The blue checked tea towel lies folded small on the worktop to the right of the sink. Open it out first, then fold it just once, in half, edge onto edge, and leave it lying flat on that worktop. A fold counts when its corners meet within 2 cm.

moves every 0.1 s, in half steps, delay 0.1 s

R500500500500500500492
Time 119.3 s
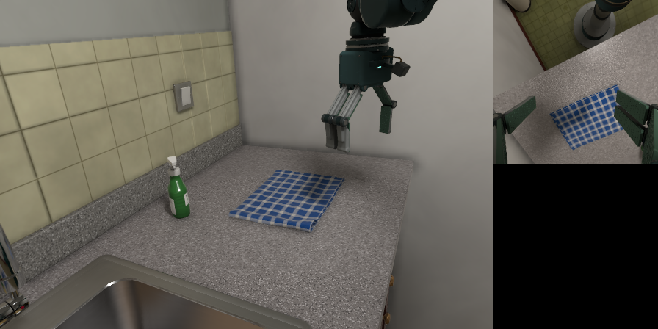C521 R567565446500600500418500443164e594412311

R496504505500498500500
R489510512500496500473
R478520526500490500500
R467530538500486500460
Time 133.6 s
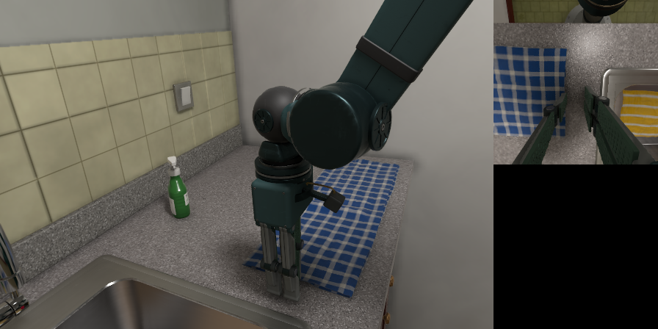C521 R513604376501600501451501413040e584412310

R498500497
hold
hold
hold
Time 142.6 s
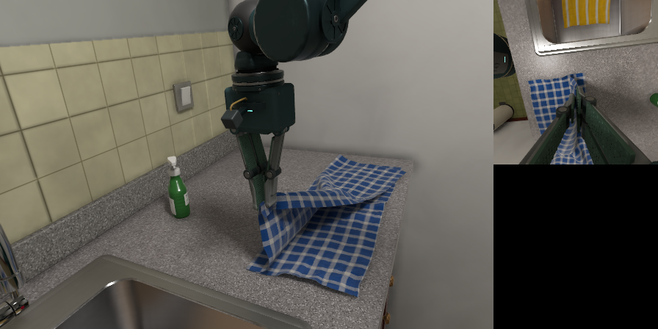C521 R504572399501600499419501559002e594411302

R417524544507504507500
R422546541507502507500
R428558536507502507500
R429566534507502507500
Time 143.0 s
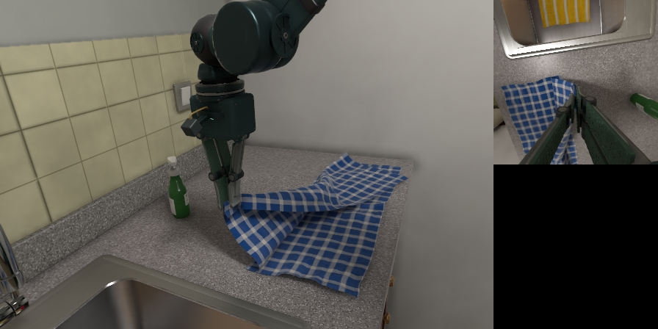C521 R486579409499600503421497561002e580413315

R432566532507502507500
R433566533507502507500
R434564530506502506500
R443556527
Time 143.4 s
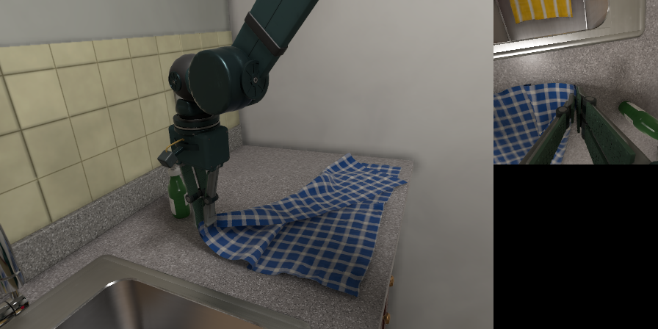C521 R470593416495600508422491562002e564418328

R456548524502500503500
R470536517
R478524510501500502527
R491510504
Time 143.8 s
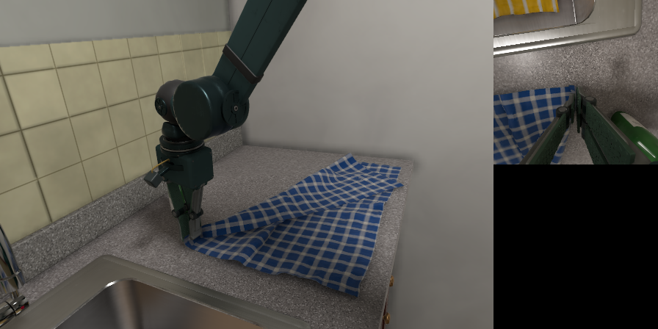C521 R461603420494599509422490562002e552424338

hold
hold
R498500501
R490502506
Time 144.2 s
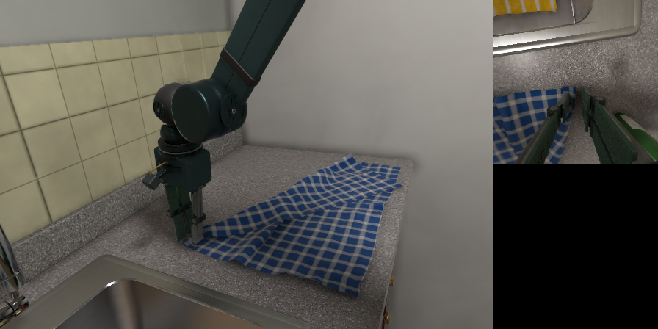C521 R461604421494599510423489562029e551425339

R481506512
R473504517
R470500519
R474500519
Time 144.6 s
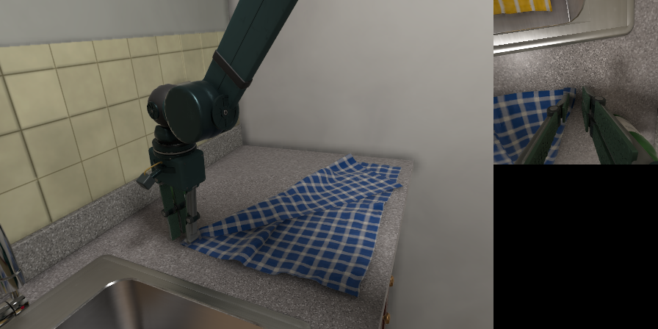C521 R456605424494599509423489562029e548426341

R479500516
R488500508
R495500503501500502500
R500500500
